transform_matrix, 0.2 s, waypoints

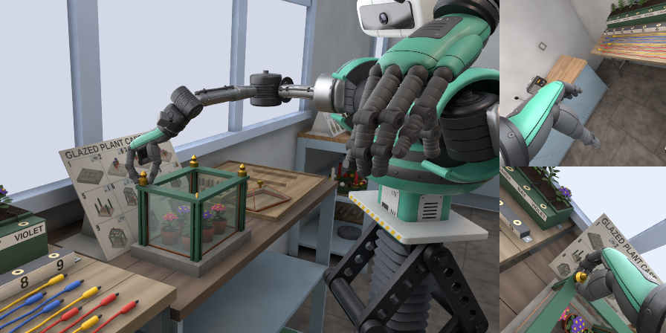R 572 -227 210, 0 0 -100, 93 -38 0, 16, tips 14 31 124, 24 63 125, 6 62 125, -10 41 57, -22 41 52. L 299 484 451, 0 1 -100, -91 -42 0, 96, tips 15 12 123, 21 -106 124, 4 -106 125, -13 -107 122, -28 -104 102. Base. Camera 528 887 550, -19 -95 -26, -98 18 5
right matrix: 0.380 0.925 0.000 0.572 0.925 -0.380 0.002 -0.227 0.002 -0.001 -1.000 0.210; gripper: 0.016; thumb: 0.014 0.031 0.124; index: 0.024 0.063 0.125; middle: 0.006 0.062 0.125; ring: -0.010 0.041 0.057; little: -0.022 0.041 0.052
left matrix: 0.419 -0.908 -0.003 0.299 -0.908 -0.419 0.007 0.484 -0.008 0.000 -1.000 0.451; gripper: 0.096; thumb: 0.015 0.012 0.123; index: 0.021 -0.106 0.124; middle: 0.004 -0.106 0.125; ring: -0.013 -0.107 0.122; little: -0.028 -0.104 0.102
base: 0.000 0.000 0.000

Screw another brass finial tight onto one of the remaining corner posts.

right matrix: 0.797 0.604 -0.008 0.571 0.604 -0.797 -0.007 -0.226 -0.011 0.000 -1.000 0.211; gripper: 0.002; thumb: 0.017 0.048 0.119; index: 0.022 0.052 0.122; middle: 0.006 0.054 0.122; little: -0.021 0.041 0.051
left matrix: 0.418 -0.908 -0.003 0.299 -0.908 -0.418 0.005 0.484 -0.006 0.000 -1.000 0.450
base: 0.000 0.001 0.000
